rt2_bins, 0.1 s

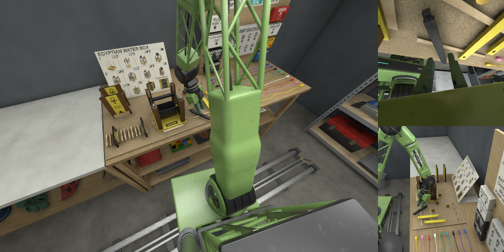R 492 -24 45, -31 -29 -90, 72 -70 -2, 31. Camera 11 176 599, 57 -15 -81, -25 -97 0

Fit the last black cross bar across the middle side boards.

0 128 128 121 128 128 128 179
